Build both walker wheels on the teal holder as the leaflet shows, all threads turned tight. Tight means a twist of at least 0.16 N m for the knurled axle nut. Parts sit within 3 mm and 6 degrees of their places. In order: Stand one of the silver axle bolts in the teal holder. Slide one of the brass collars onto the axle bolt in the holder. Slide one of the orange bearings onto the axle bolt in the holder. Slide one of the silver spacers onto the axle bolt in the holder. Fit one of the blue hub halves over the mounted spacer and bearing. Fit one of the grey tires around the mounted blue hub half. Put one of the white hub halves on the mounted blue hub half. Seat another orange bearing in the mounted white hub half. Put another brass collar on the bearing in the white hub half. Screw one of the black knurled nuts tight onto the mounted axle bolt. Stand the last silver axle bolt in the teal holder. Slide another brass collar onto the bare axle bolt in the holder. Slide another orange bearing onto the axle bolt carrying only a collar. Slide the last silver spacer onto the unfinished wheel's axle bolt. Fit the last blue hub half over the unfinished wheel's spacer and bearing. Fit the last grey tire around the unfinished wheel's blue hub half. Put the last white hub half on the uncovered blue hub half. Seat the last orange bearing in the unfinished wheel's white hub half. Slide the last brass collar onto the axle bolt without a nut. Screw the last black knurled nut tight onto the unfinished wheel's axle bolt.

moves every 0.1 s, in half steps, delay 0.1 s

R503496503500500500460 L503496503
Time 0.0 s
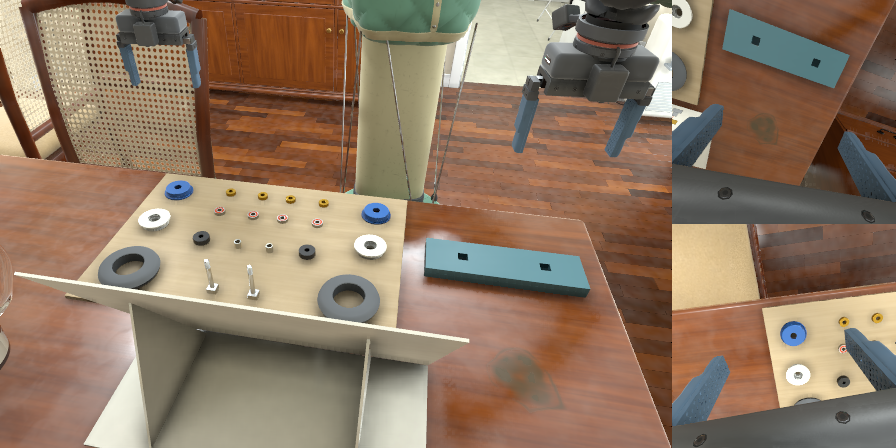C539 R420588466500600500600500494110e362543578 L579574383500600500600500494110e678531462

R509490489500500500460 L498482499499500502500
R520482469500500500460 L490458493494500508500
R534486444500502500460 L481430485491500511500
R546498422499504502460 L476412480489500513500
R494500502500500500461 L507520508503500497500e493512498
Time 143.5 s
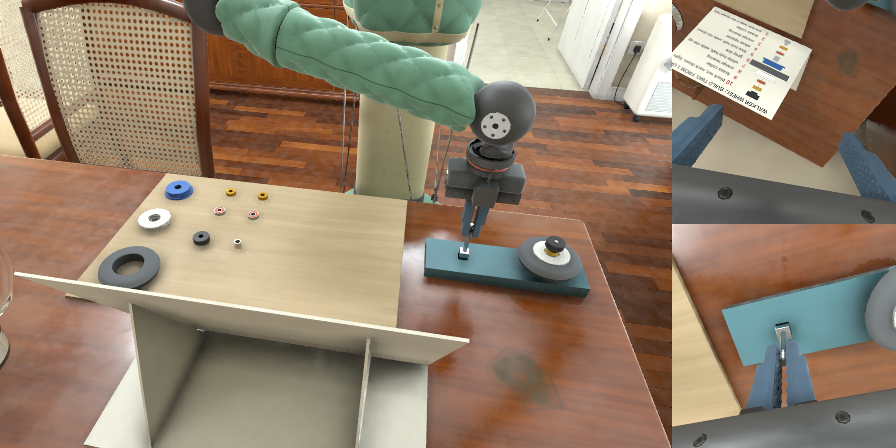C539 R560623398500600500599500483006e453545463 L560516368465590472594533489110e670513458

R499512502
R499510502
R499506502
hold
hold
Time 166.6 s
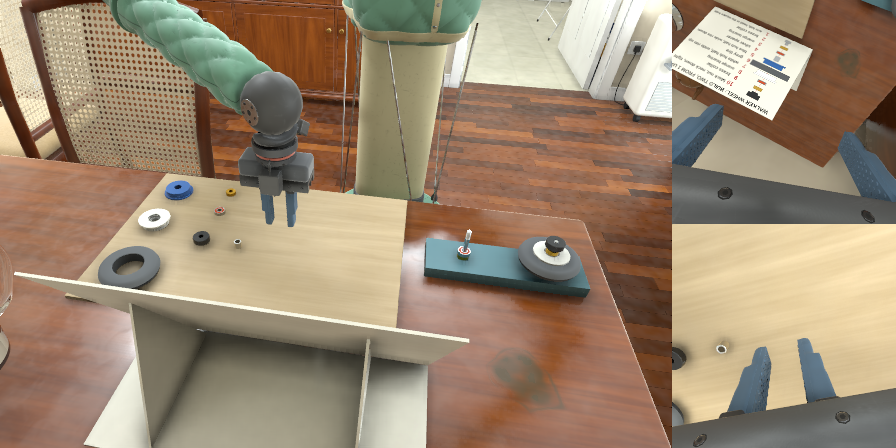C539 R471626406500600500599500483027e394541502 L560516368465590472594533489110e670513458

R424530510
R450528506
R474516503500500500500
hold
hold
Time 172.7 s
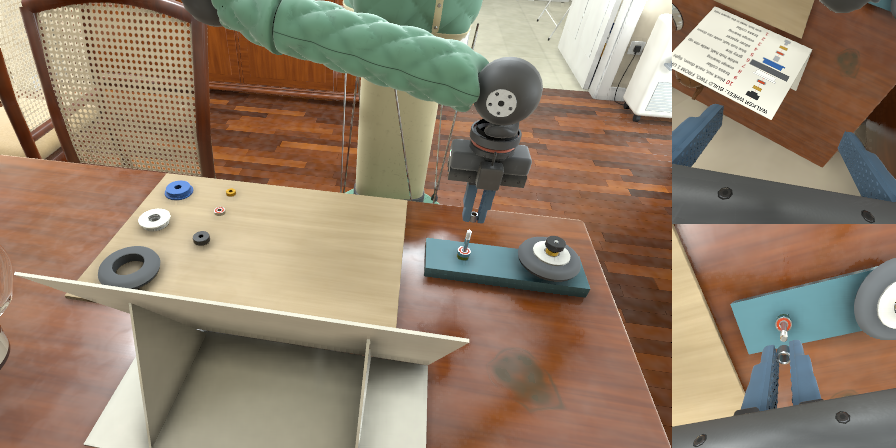C539 R560615398500600500599500483012e452542463 L560516368465590472594533489110e670513458

R497520505
R499518502
R498516501
R499510502
R499504502
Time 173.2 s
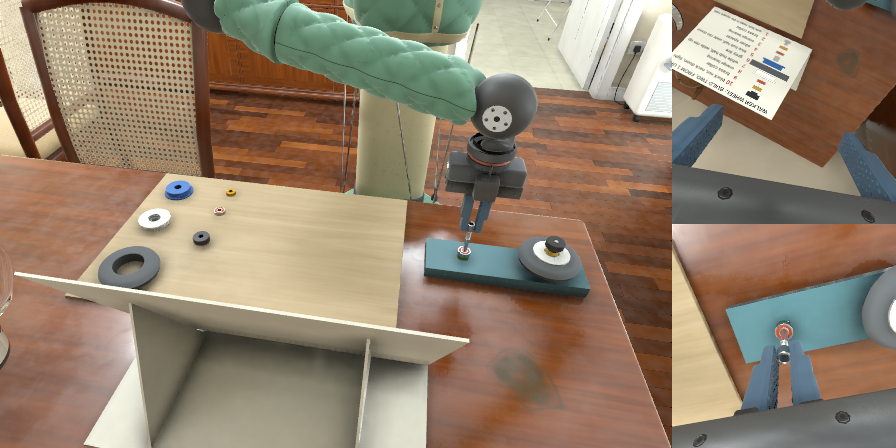C539 R560621399500600500599500483012e453544463 L560516368465590472594533489110e670513458

hold
hold
hold
R499512502
R499530502
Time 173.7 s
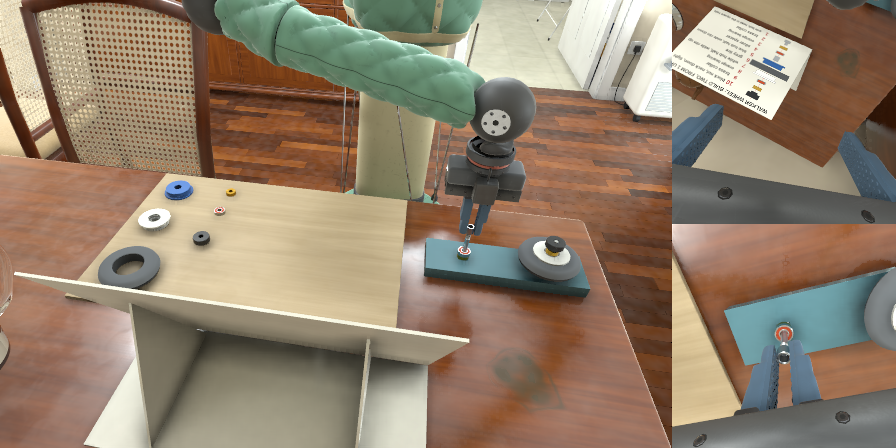C539 R560623399500600500599500483012e453545463 L560516368465590472594533489110e670513458

R499538502
R499536502
R499524502
R499514502500500500511
R499504502
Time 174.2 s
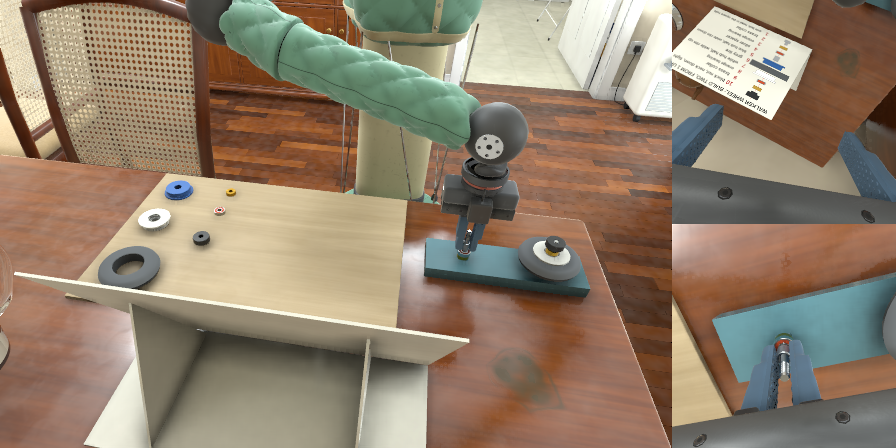C539 R560632399500600500599500483012e454549463 L560516368465590472594533489110e670513458

hold
hold
R499492502
R499472502
R495450504500500500540
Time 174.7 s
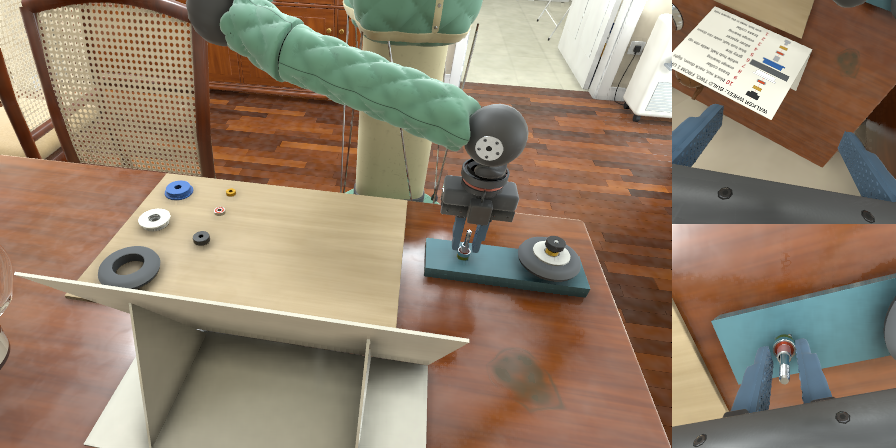C539 R560629399500600500599500483023e454548463 L560517368465590472594533489110e670513458

R476436509500500500540
R453434518500500500520
R427452527
R408474535
R398488536500500500500
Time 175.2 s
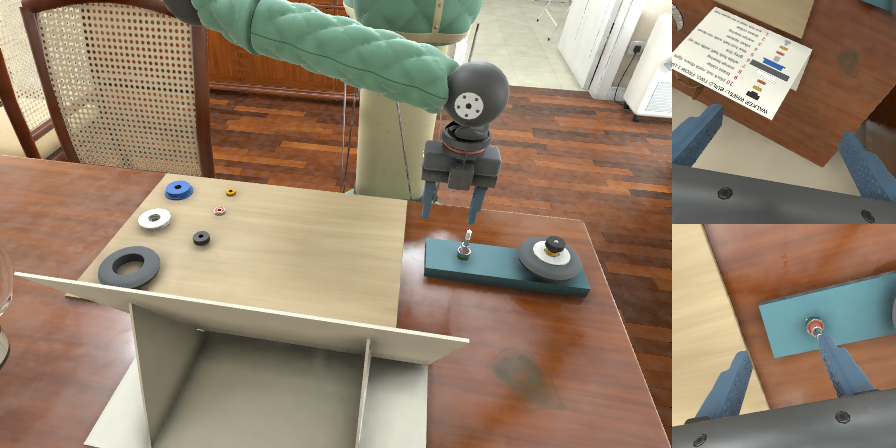C539 R543616405500600500599500483064e438541469 L560516368465590472594533489110e670513458

R402494537
R398496538
R402498537
R402500537
R400500537e428498554
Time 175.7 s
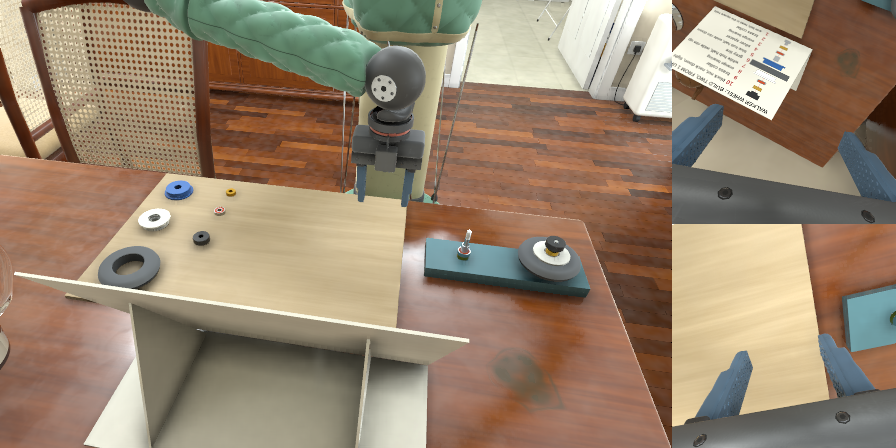C539 R516616415500600500599500483064e414540483 L560516368465590472594533489110e670513458

R400502537e433494555
R400504537
R401506539
R402504537
R402506537
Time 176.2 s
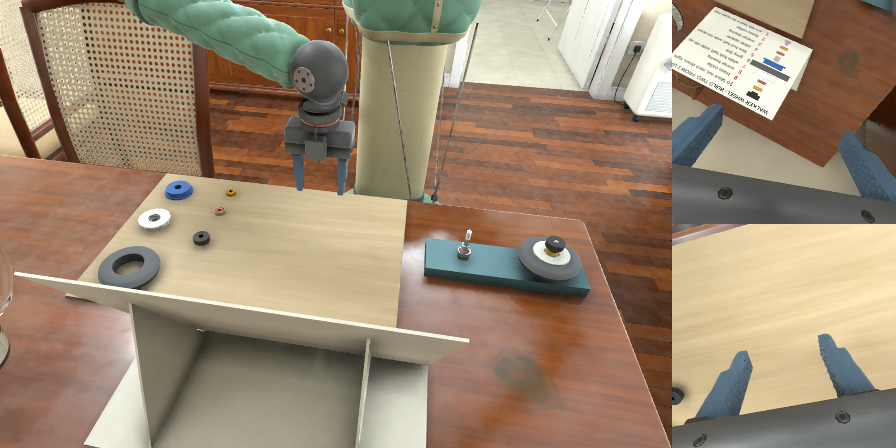C539 R492618423500600500599500483064e394538501 L560516368465590472594533489110e670513458

R402506537
R404508536e452498564
R404508536e456494563
R405510538e458494564
R404510536
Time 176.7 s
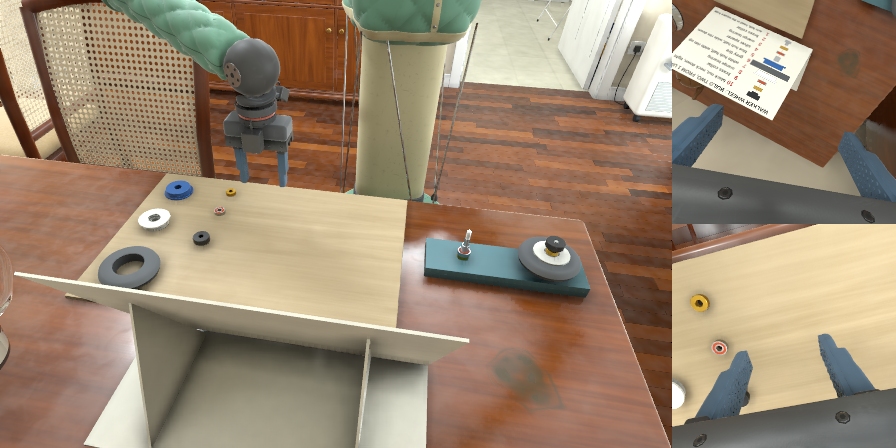C539 R462621434500600500599500483064e379536522 L560516368465590472594533489110e670513458

R406512535
R407514537
R405516538
R406516535
R406520535
